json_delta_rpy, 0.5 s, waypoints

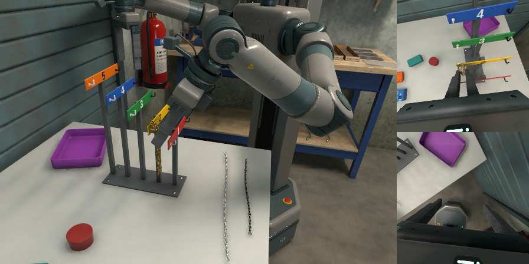R 618 -108 1032, 0 0 -100, 0 -100 0, 128. L 747 360 981, 33 -37 -87, -75 -66 0, 16. Camera 1007 860 1303, -52 -71 -48, -82 58 3

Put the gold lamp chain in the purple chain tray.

{"right": {"position": {"x": -0.2, "y": -0.2, "z": 0.1}, "rotation": {"roll": 0.1, "pitch": -0.1, "yaw": 0.0}}, "left": {"position": {"x": -7.6, "y": 7.9, "z": 141.3}, "rotation": {"roll": -0.1, "pitch": -0.1, "yaw": 0.0}, "grip": 0.10}}
